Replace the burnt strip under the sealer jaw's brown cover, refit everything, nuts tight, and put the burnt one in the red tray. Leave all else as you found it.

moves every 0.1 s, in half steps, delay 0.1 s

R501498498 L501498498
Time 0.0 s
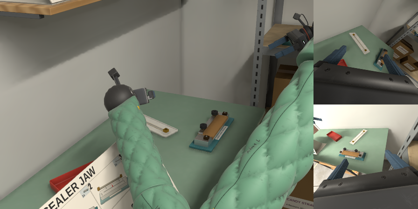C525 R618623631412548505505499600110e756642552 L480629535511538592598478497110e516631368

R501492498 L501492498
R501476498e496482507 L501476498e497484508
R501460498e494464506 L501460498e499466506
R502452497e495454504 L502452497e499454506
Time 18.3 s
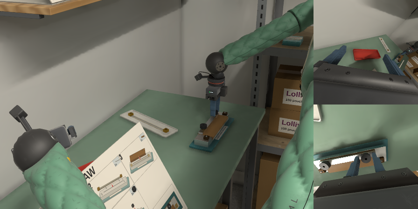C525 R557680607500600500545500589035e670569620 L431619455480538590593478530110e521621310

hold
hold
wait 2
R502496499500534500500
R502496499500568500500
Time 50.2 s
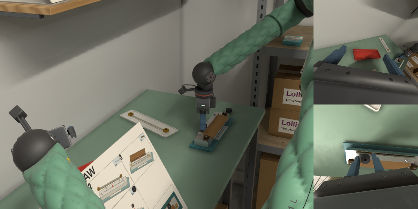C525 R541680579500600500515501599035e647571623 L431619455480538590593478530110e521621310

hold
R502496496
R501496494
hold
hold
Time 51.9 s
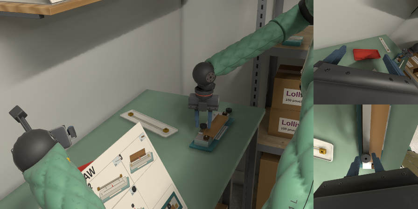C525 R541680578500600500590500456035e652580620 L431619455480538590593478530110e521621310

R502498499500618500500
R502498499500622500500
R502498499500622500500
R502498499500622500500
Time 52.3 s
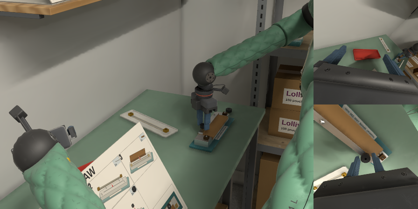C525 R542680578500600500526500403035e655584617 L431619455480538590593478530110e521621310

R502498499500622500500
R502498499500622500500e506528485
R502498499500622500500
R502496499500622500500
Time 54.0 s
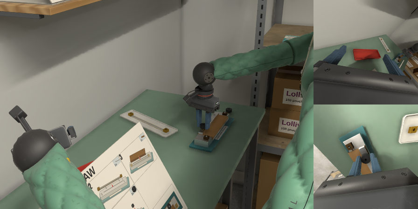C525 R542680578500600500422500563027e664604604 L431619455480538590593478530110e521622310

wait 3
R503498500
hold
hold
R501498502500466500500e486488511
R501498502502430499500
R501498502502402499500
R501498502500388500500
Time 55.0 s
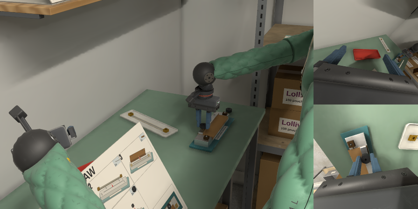C525 R542680578500600500406500535027e662599607 L431619455480538590593478530110e521621310

R501498502500382500500
R501498502502380499500e477466526
R501498502503378500500
R501498502501376502500
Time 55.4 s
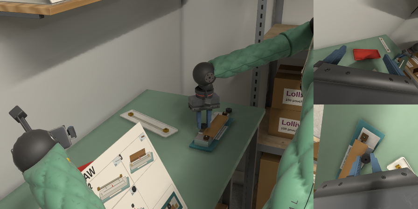C525 R542680578500600500411500454027e659592612 L431619455480538590593478530110e521621310

R501498502500378500500
R501498502500378500500
R500498500501376502500
R500498500501378502500
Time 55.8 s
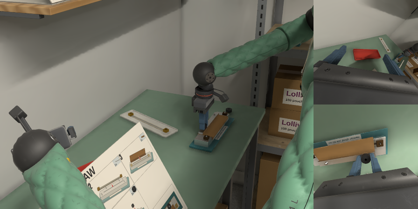C525 R542680578500600500478500402027e656586616 L431619455480538590593478530110e521621310

R500498500501378502500
R500498500502380499500
R500498500503378500500e476480514
R500498500501380502500
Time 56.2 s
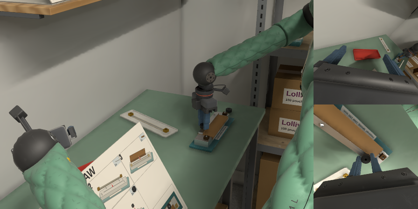C525 R542680578500600500561500421027e653581619 L431619455480538590593478530110e521621310

R499498498500384500500
R500498500500382500500
R502498499501384502500
R502498499501386502500
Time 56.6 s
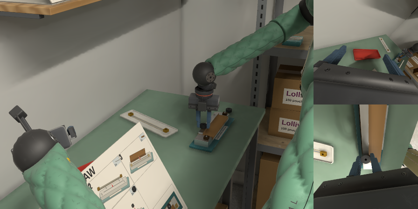C525 R542680578500600500600500492027e651578621 L431619455480538590593478530110e521622310

R502498499500384500500
R502498499500388500500
R502498499500386500500
R502498499500384500500e478484507
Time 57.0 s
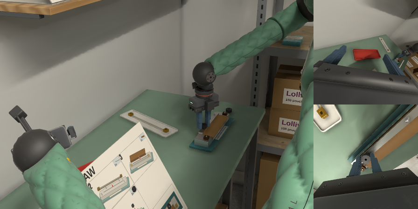C525 R542680578500600500573500568027e649574622 L431619455480538590593478530110e521621310

R502498499501402502500
R502498499501426502510
R502498499500456500508
hold
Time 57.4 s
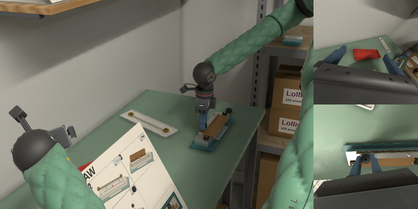C525 R542680578500600500519500598027e647571623 L431619455480538590593478530110e521621310

hold
hold
hold
hold
R502498499500506500500
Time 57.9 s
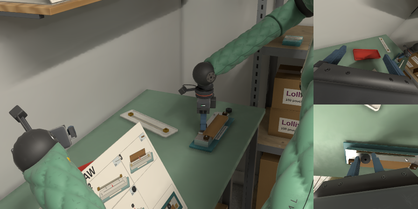C525 R542680578500600500516500599035e647571623 L431619455480538590593478530110e521621310

R502498499500534500500
R502496499500566500500
R502496499501592502500
R502498499503608500500
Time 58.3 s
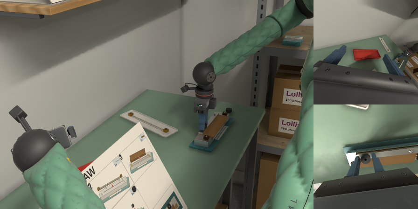C525 R542680578500600500554500584035e648573623 L431619455480538590593478530110e521621310

R502498499500614500500
R500498497500614500500
R502498499500614500500e501518494
R502498499500614500500
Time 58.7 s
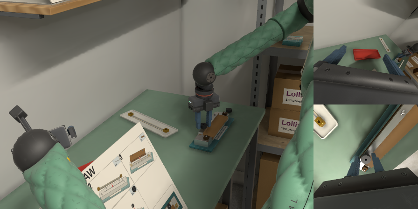C525 R542680578500600500598500518035e650577621 L431619455480538590593478530110e521621310

R502496499500614500500
R503496498500614500500
R503498498500616500500
R502498499500618500500
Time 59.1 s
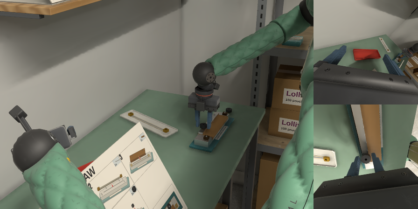C525 R542680578500600500580500440035e653580619 L431619455480538590593478530110e521621310

R500498497501620502500
R499498498501622502500
R502498499500620500500e503524488
R502496499500620500500
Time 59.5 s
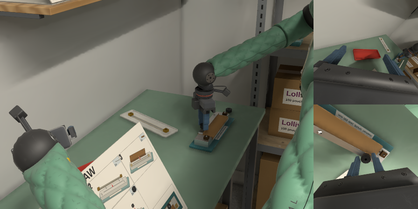C525 R542680578500600500507500400035e655585617 L431619455480538590593478530110e521621310

R502496499500622500500
R503498498500622500500
R502498499501618502500
R500498497501618502500
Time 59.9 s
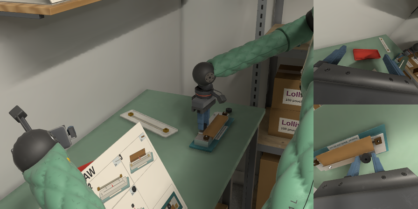C525 R542680578500600501429500430035e658591613 L431619455480538590593478530110e521621310

R502498499500622500500e507534479
R502498499498620501500
R502498499501620502500
R502498499501622502500
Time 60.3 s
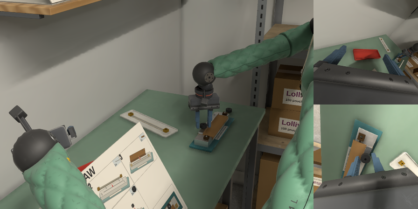C525 R542680578500600500400500509035e661597609 L431619455480538590593478530110e521621310

R500496497501602502500
R502498499500574500488e500530480
R502498499500542500500
R502498499500518500500
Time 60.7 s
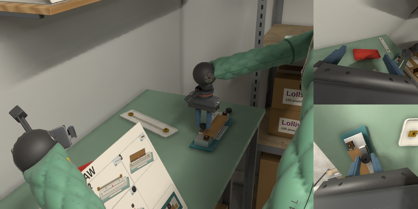C525 R542680578500600500421500561027e663603604 L431619455480538590593478530110e521621310

hold
hold
R502498499500498500495
hold
hold
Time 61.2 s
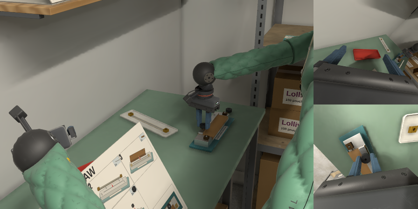C525 R542680578500600500422500563027e663603604 L431619455480538590593478530110e521621310

R502498499500466500500
R502498499500430500500
R502498499500404500500
R502498499500390500500
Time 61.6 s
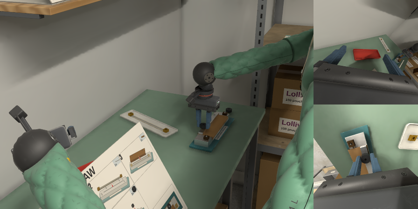C525 R542680578500600500406500535027e662599607 L431619455480538590593478530110e521621310

R502498499500382500500e475466527
R502498499502380499500
R502498499502380499500
R502498499500378500500
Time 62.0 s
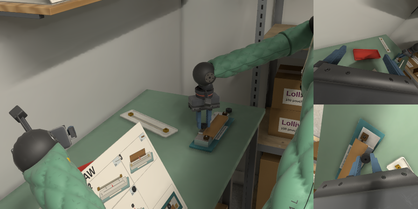C525 R542680578500600500412500453027e658592613 L431619455480538590593478530110e521621310

R502498499500378500500
R502498499502380499500
R502498499502378499500
R502498499500380500500e477476516
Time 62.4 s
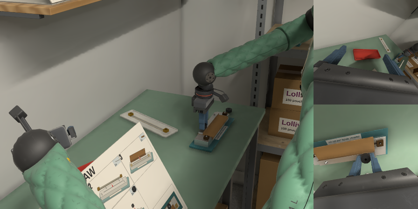C525 R542680578500600500479500402027e656586616 L431619455480538590593478530110e521621310

R502498499500380500500
R502498499502380499500
R502496499502380499500
R502496499500382500500
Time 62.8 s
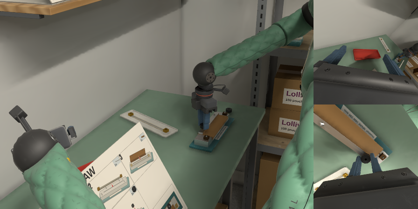C525 R542680578500600500561500420027e653581619 L431619455480538590593478530110e521621310

R502496499500380500500
R502496499500384500500
R502496499500386500500
R502496499500386500500
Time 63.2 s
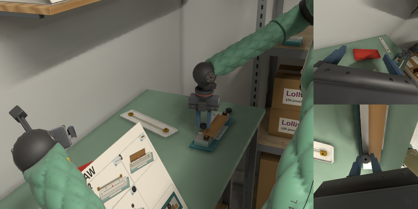C525 R542680578500600500600500493027e651577621 L431619455480538590593478530110e521621310

R502496499502386499500e479484509
R502496499502384499500
R502496499500386500500
R502496499500384500500
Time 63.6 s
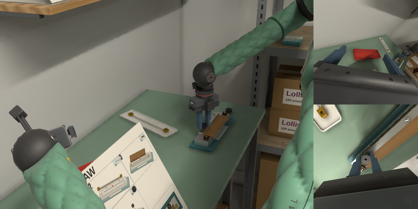C525 R542680578500600500574500568027e648574622 L431619455480538590593478530110e521621310

R502496499502400499500
R502496499500430500510
R502496499500458500508
hold
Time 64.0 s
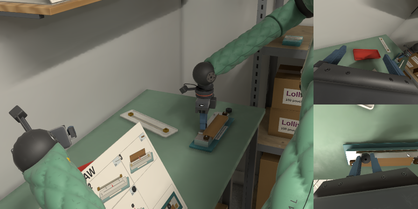C525 R542680578500600500519500598027e647572623 L431619455480538590593478530110e521621310

hold
hold
hold
R500498497500534500500
R500498497501568502500
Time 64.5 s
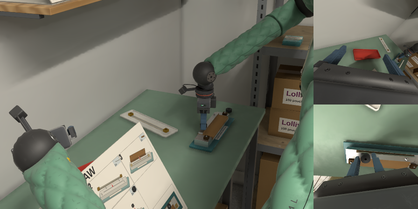C525 R542680578500600500518500598035e647572623 L431619455480538590593478530110e521621310

R502498499501594502500
R502498499500608500500e499516496
R502498499500616500500
R502498499500614500500
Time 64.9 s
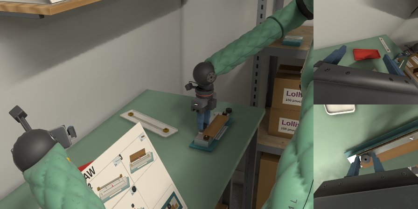C525 R542680578500600500576500565035e649575622 L431619455480538590593478530110e521622310

R502496499500616500500
R502496499500614500500
R502498499501614502500
R502498499501616502500
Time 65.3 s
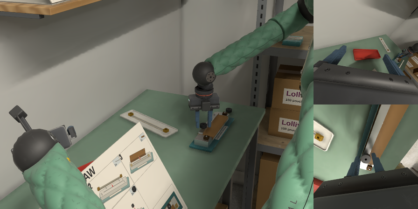C525 R542680578500600500599500488035e651578620 L431619455480538590593478530110e521622310

R502498499500616500500
R500498497500620500500
R500498497500620500500e501522489
R500496497501620502500
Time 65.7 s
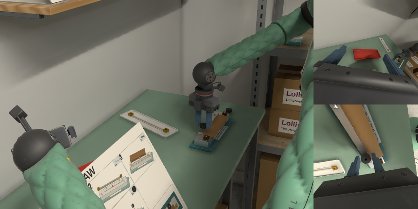C525 R542680578500600500557500418035e654583618 L431619455480538590593478530110e521621310

R502496499501622502500
R503500498498622501500
R503498500498620501500
R502498499500622500500
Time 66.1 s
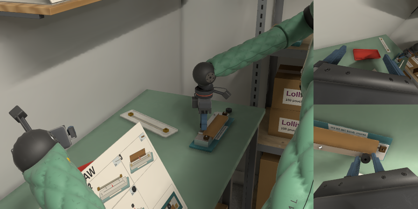C525 R542680578500600500474500403035e657587615 L431619455480538590593478530110e521621310

R502498499500620500500e502532483
R500498497500622500500
R500496500501618502500
R502498499501620502500
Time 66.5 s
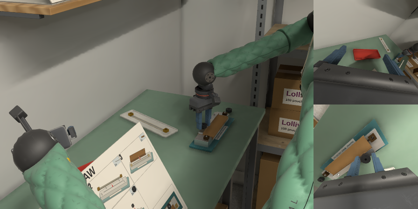C525 R542680578500600500410500456035e659593612 L431619455480538590593478530110e521621310

R503498498500622500500
R503498498500622500500e506540472
R502498499500602500500
R502498499501572502488
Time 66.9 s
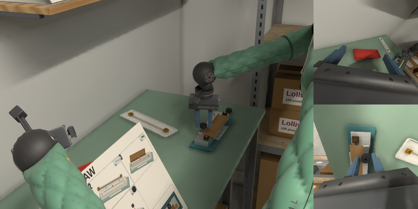C525 R542680578500600500409500541035e662600606 L431618455480538590593478530110e521621310

R502498499501542502500
hold
hold
hold
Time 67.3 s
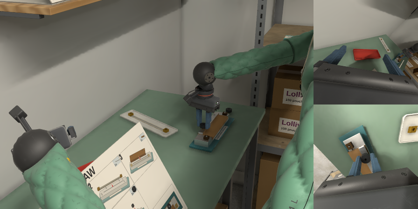C525 R542680578500600500422499563027e663602605 L431619455480538590593478530110e521621310

R502496499500500500500
R502496499500500500495
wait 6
R502494499500466500500
R500494497500430500500
R500494497500402500500
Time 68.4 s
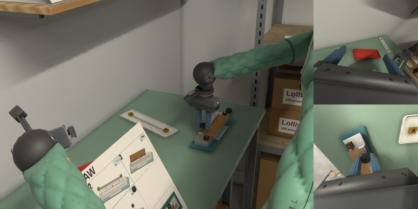C525 R542680578500600500413500550027e662600606 L431619455480538590593478530110e521621310

R500494497500388500500
R502494499502382499500e474466528
R502494499502378499500
R502494499502380499500
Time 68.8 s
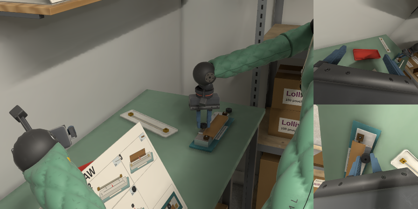C525 R542680578500600500404500474027e659593612 L431619455480538590593478530110e521622310

R502494499502378499500
R502494499502380499500
R502494499502380499500
R502494499502378499500
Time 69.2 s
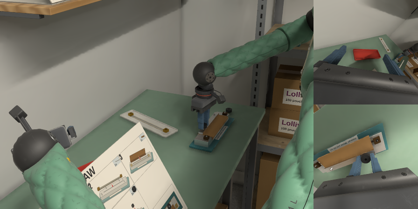C525 R542680578500600500458500409027e656587615 L431619455480538590593478530110e521622310

R502494499502378499500
R502494499502380499500e477480513
R502494499502382499500
R502494499500382500500
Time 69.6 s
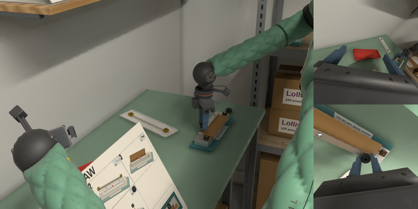C525 R542680578500600500542500409027e654582618 L431619455480538590593478530110e521621310

R502494499500380500500
R502494499503384500500
R502494499501384502500
R500494500500384500500e477482510
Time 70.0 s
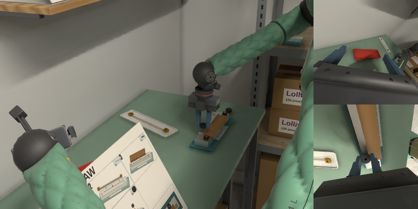C525 R542680578500600500596500471027e651578620 L431619455480538590593478530110e521621310

R500494500500384500500
R500494500501384502500
R500494500503386500500
R500494500502384499500
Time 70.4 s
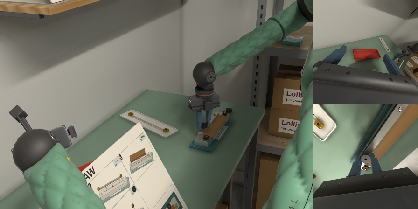C525 R542680578500600500586500551027e649574622 L431619455480538590593478530110e521621310

R500494500500384500500
R500494500501402502500
R500494500501428502510
R500494500500458500508
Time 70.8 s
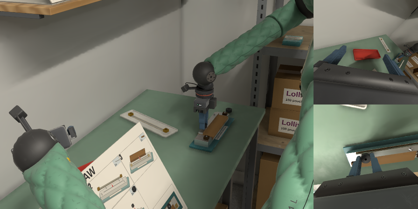C525 R542680578500600500528500596027e647572623 L431619455480538590593478530110e521621310

R500494500500482500500
hold
hold
hold
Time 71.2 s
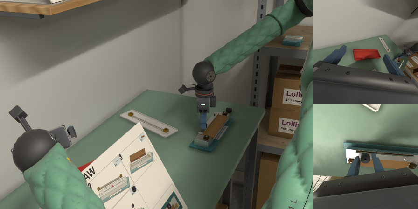C525 R542679578500600500516500599035e647571623 L431619455480538590593478530110e521621310

hold
hold
R502498496
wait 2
R502498499500506500500
R502498499500534500500
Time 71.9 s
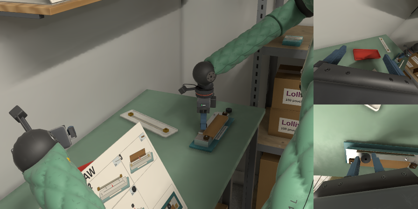C525 R542680578500600500516500599035e647572623 L431619455480538590593478530110e521621310

R502498499501566502500
R502498499501592502500e496514495
R502498499500606500500
R499496498500614500500
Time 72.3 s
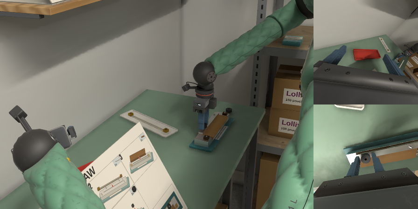C525 R542680578500600501561500579035e648573623 L431619455480538590593478530110e521622310

R500496497500616500500
R503498498500614500500
R502498499500614500500
R502498499501616502500
